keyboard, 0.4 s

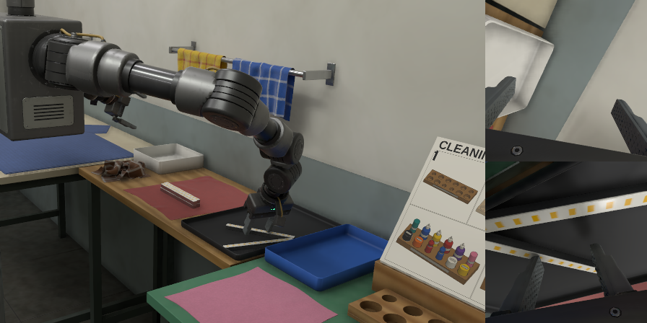R 70 567 1369, -22 87 45, -90 0 -44, 54. L -357 401 2009, 62 50 61, 22 -85 47, 110. Base. Camera 598, 1 27 96, 100 -5 0

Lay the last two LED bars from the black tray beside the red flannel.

R> a9 s10 q2 x1
